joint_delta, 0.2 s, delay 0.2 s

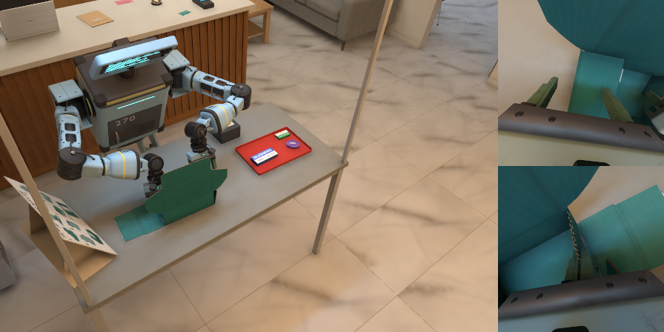R joints 114 23 -110 107 -122 78 -69, 511 -95 859, 41 -13 -90, -31 -95 -1, 2. L joints 110 36 -90 114 66 -84 75, 511 125 940, 35 -3 -94, -6 -100 1, 84. Torso joints 428. Base. Camera 1581 -467 2178, -57 44 -70, 58 81 4

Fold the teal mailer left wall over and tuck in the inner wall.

R493494496485505490487498 L449476476469446533506465 T499 B500500500
